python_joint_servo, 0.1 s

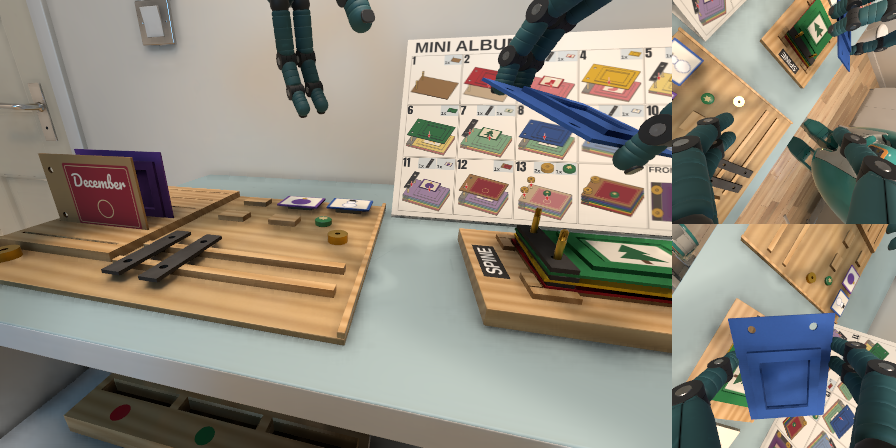R joints 103 50 -63 105 92 -73 25, 490 17 1019, 17 41 -90, 56 71 43, 96, tips 0 -56 145, 12 56 147, -12 56 147. L joints 92 80 -54 98 125 -89 101, 456 210 1056, -14 -47 -87, -52 -71 47, 109, tips 0 64 146, 12 -63 147, -12 -63 147. Torso joints 442. Base. Head 30 21. Camera 185 46 1020, 81 47 -36, 50 -87 0
right.servo_j([1.795, 0.877, -1.100, 1.830, 1.602, -1.270, 0.439])
right.gripper.move(0.096)
right.move_thumb(0.000, -0.056, 0.145)
right.move_index(0.012, 0.056, 0.147)
right.move_middle(-0.012, 0.056, 0.147)
left.servo_j([1.601, 1.393, -0.949, 1.719, 2.189, -1.545, 1.756])
left.gripper.move(0.109)
left.move_thumb(0.000, 0.064, 0.146)
left.move_index(0.012, -0.063, 0.147)
left.move_middle(-0.012, -0.063, 0.147)
torso.move(0.442)
base.move(0.000, 0.000, 0.000)
head.move(0.523, 0.365)

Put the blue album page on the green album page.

right.servo_j([1.824, 0.857, -1.136, 1.790, 1.601, -1.335, 0.550])
right.gripper.move(0.081)
right.move_thumb(0.000, -0.049, 0.146)
right.move_index(0.012, 0.050, 0.147)
right.move_middle(-0.012, 0.052, 0.147)
left.servo_j([1.603, 1.456, -0.977, 1.806, 2.148, -1.562, 1.634])
left.gripper.move(0.110)
torso.move(0.441)
head.move(0.524, 0.364)
